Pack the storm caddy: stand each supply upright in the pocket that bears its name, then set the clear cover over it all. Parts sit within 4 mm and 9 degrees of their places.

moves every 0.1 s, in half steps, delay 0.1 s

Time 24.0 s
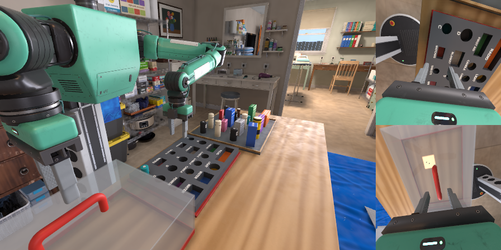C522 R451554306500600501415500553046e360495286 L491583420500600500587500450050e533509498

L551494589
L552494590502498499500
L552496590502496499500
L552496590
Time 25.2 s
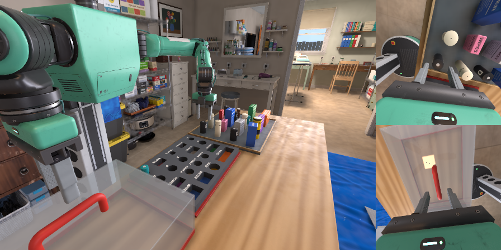C522 R451554306500600500415500553046e360495286 L519584466500600500590500456050e516500555

L498498501
hold
L499500503
L497510503
L497522503
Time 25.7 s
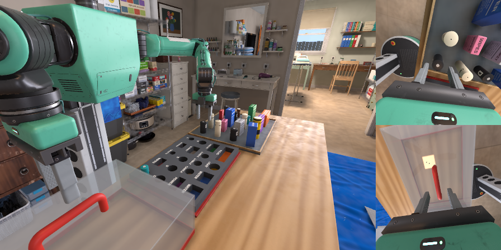C522 R451554306500600500415500553046e360495286 L519585466500600500590500456050e516501555

L496536502
L496546502
L499538503
L499522503
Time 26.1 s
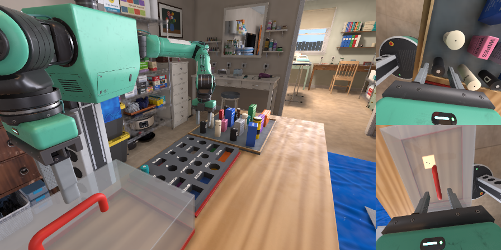C522 R451554306500600500415500553046e360495286 L519594466500600500590500455050e517505554

L498508501
hold
hold
L499498503500502500479
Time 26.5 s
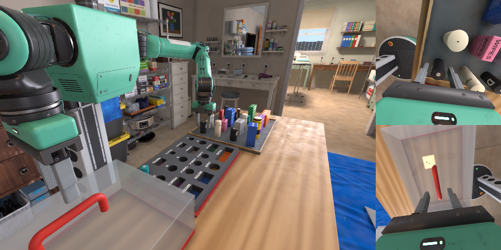C522 R451554306500600500415500553046e360495286 L519595466500600500590500456050e517506553

hold
hold
L498500501
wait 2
L498490501e502492499
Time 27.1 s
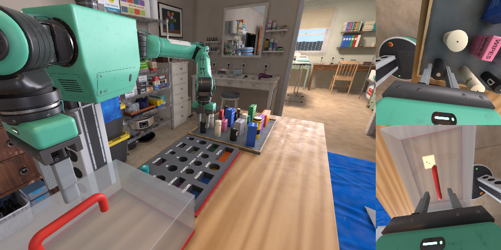C522 R451554306500600500415500553046e360495286 L519595466500600500589500455033e517506553

L497478497e504484498
L490464483
L482458460
L472462434498502501500
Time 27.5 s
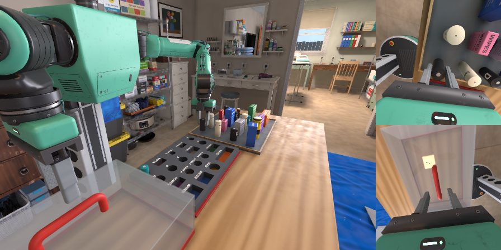C522 R451554306500600500415500553046e360495286 L517589462500600500589500455033e519503550

L464470415
L459478406500502500500e546500400
L459484405500504500500
L459488405
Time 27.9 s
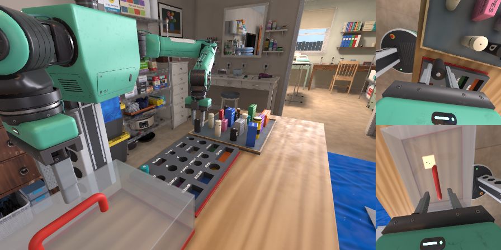C522 R451554305500600500415500553046e360495286 L509584442500600501588500453033e529503530

L457490405499502498500
L457492405499502498500
L458494407498504501500e512510391
L459494406498504501500e506508392
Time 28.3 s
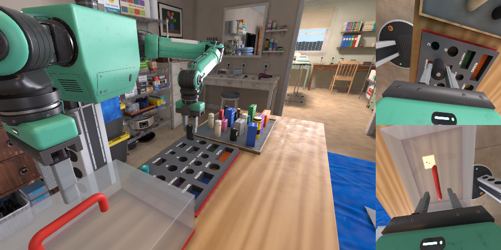C522 R451554305500600500415500553046e360495286 L499583420500600501587500451033e533506505

L460494404e499510393
L459496406500502500500e492510391
L458498407500504500500e486508392
L457498405
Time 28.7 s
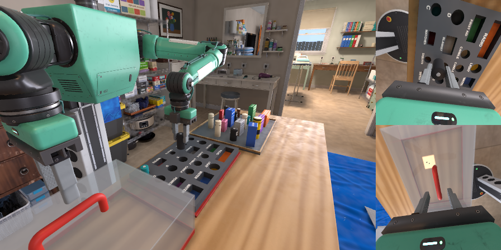C522 R451554305500600500415500553046e360496286 L490582399500600501586500449033e532508480

L457500405497502499500
L458504409497504499500
L461508410
L466512421500502500500
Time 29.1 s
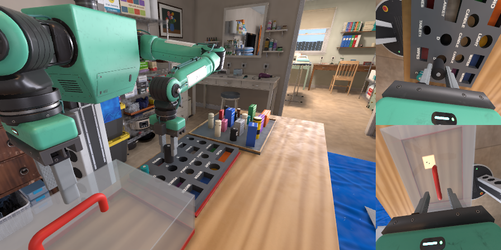C522 R451554305500600500415500553046e360495286 L481584377501600501585500447033e525512459

L473516440500502500500
L483516464
L493514484e489502481
L497508497e494502492
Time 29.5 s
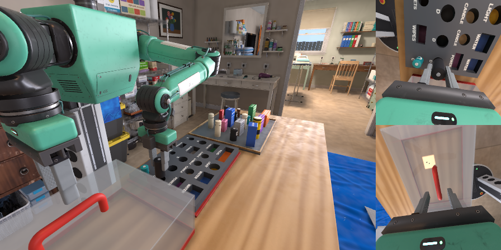C522 R451554305500600501415500553046e361495285 L477587368501600501585500447033e520514450

Le499500498
L499498503
hold
hold
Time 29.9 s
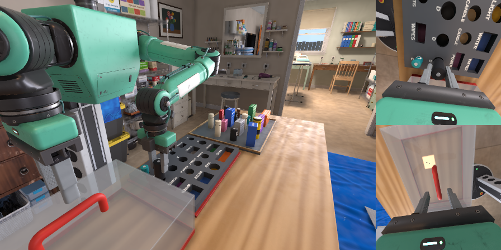C522 R451554305500600500415500553046e360496285 L477588368501600501584500447033e519514449

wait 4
L499500503
L497504503
L497508503
L499508503
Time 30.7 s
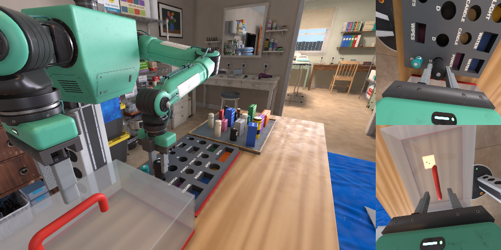C522 R451554305500600501415500553046e360496285 L477589368501600501584500447033e519515449

L499508503498502501500
L499508503
L499508503
L499510503
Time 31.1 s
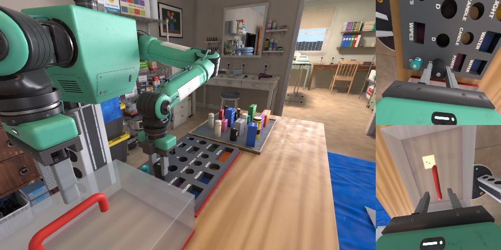C522 R451554306500600501415500553046e360496285 L477591368500600500584500446033e519516450

L499510503
L499508503
L498508501
L498508501
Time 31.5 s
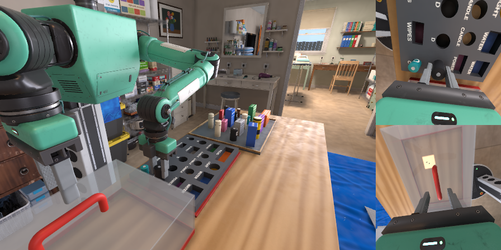C522 R451554305500600501415500553046e360496285 L477594368500600500584500446033e519518449

L497508503
hold
hold
L499498503
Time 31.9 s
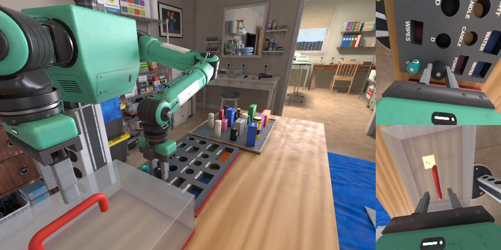C522 R451554305500600501415500553046e360496285 L477595368500600500584499446033e518518449

hold
hold
hold
L499498503500500500510
L499498503500500500509
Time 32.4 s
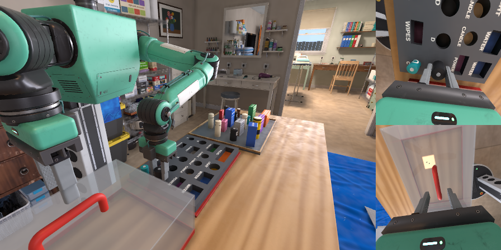C522 R451554305500600501415500553046e360496285 L477595368500600500584500446039e518519449

hold
hold
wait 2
L499490503
L499478503
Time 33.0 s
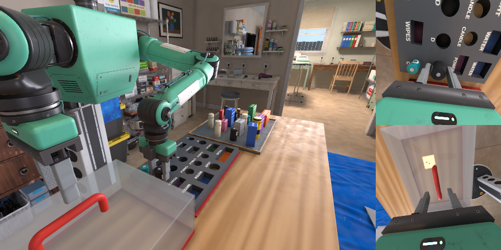C522 R451554305500600501415500553046e360496285 L477594368500600500584500446042e519518449

L500456504
L506438508
L533438524499498498500
L560448545500496500500
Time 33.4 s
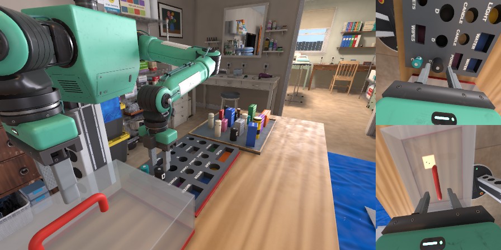C522 R451554305500600501415500553046e360496286 L480583370501600500584499446042e522512453

L579462558500494500500
L584474563500494500500e534476579
L584482563500494500500e529476579
L584486563500496500512
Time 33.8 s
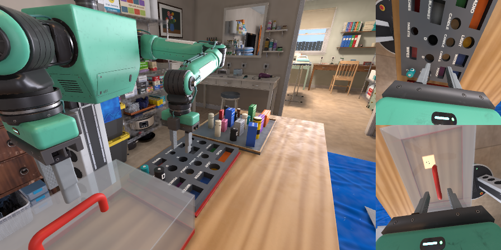C522 R451554306500600501415500553046e360495285 L498577383500600500587499450042e530506471

L584488563500496500500
L586490564500494500500
L586492564502494499500
L586492564502494499500
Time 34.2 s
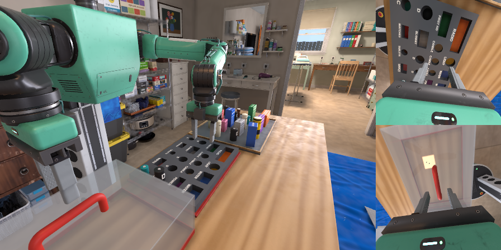C522 R451554306500600501415500553046e360496286 L518575396500600500589500454054e533505488

L584490563e505486564
L586490564499496498500e502486563
L585492565499494498500e500492557
L585494565500494500500e498494554
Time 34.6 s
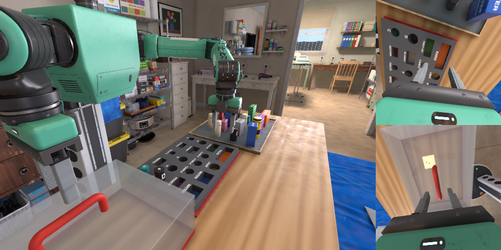C522 R451554306500600501415500553046e360496286 L537573410501600500590499457054e534502503

L586494564500494500500
L584494563500494500500
L584496563500494500500
L581500562500496500500
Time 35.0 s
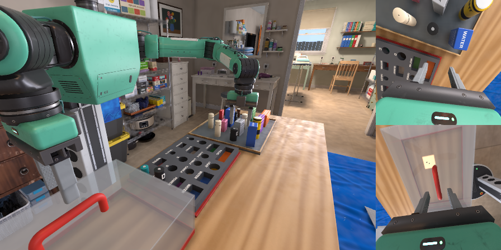C522 R451554305500600500415500553046e360496286 L557572423500600500592500461054e533502514

L571502554499496498500e497496521
L558506544499496498500
L537510529
L521512517500498500500
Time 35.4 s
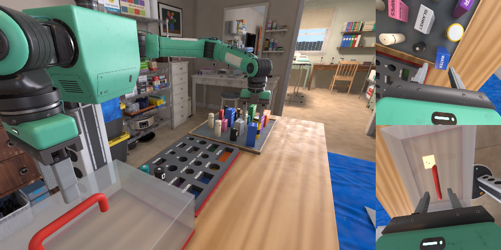C522 R451554306500600501415500553046e360496286 L570574433500600499593500463054e532502518

L509506509
hold
hold
hold
hold
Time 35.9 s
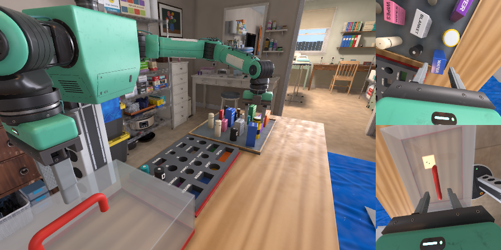C522 R451554306500600501415500553046e360496286 L571575433500600499593500464054e532503518

L497506499
L497518499502500499500
L496534502
L496542502
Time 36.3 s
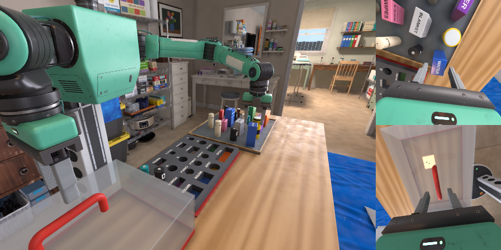C522 R451554306500600501415500553046e360496286 L571578433500600500593500464054e532504517

L498536501
L498522501
L499508503
hold
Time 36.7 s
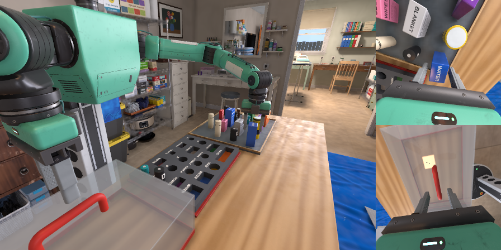C522 R451554306500600501415500553046e360496286 L571585433500600500593500464054e532508516

hold
L499500503500502500479
hold
L496498502
